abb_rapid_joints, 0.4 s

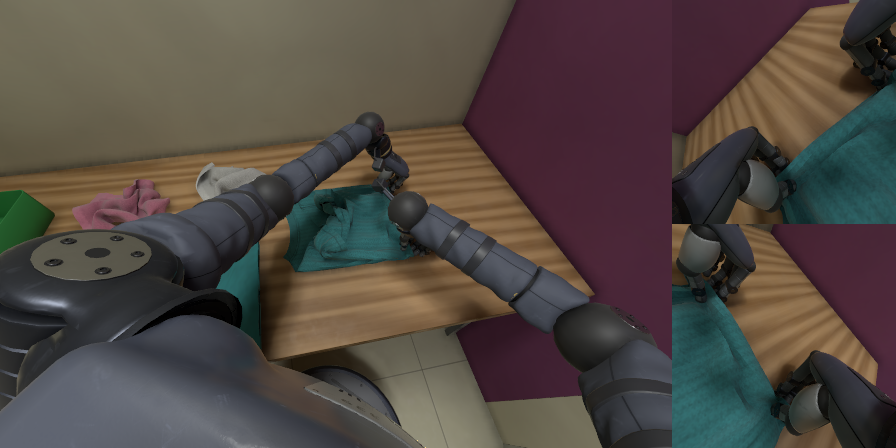R joints 60 2 -85 80 31 -96 104, 514 61 19, -12 7 -99, 88 -45 -14, 3, tips 16 31 124, 21 50 125, 4 49 127, -13 47 122, -27 49 109. L joints 52 19 -35 52 59 -72 -47, 660 189 17, -8 12 -99, -54 83 14, 3, tips 14 -31 124, 21 -50 125, 5 -49 127, -13 -48 122, -28 -49 109. Torso joints 707. Base. Head 31 54. Camera 110 37 609, 50 30 -81, 52 -85 0
T_ROB_R: MoveAbsJ [59.5,1.8,-84.6,80.3,31.3,-95.8,103.5], vmax, fine, tool0;
T_ROB_R: g_MoveTo 3.2;
T_ROB_R: Set_thumb [15.7,31.2,124.2];
T_ROB_R: Set_index [21.2,49.9,125.5];
T_ROB_R: Set_middle [3.9,49.0,126.8];
T_ROB_R: Set_ring [-12.6,46.8,122.0];
T_ROB_R: Set_little [-27.1,49.3,109.4];
T_ROB_L: MoveAbsJ [51.7,18.8,-35.1,51.5,58.9,-72.2,-46.9], vmax, fine, tool0;
T_ROB_L: g_MoveTo 3.2;
T_ROB_L: Set_thumb [14.4,-31.5,123.8];
T_ROB_L: Set_index [20.5,-50.1,125.4];
T_ROB_L: Set_middle [5.0,-49.2,126.6];
T_ROB_L: Set_ring [-13.0,-48.3,122.1];
T_ROB_L: Set_little [-28.0,-49.4,109.3];
Set_torso [707.5];
Set_base [0.0,0.0,0.0];
Set_head [31.5,54.5];

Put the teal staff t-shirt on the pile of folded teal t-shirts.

T_ROB_R: MoveAbsJ [59.9,1.3,-85.1,81.2,30.4,-97.4,104.4], vmax, fine, tool0;
T_ROB_R: g_MoveTo 0.0;
T_ROB_R: Set_thumb [20.7,73.2,103.2];
T_ROB_R: Set_index [18.2,25.8,112.4];
T_ROB_R: Set_middle [5.2,35.4,119.1];
T_ROB_R: Set_ring [-12.6,47.4,121.9];
T_ROB_R: Set_little [-27.5,50.1,109.4];
T_ROB_L: MoveAbsJ [50.9,19.7,-34.4,53.7,59.4,-72.6,-46.5], vmax, fine, tool0;
T_ROB_L: g_MoveTo 0.0;
T_ROB_L: Set_thumb [20.4,-71.9,103.8];
T_ROB_L: Set_index [18.6,-27.0,113.4];
T_ROB_L: Set_middle [5.0,-35.7,119.1];
T_ROB_L: Set_ring [-12.7,-47.6,121.8];
T_ROB_L: Set_little [-27.8,-50.1,109.3];
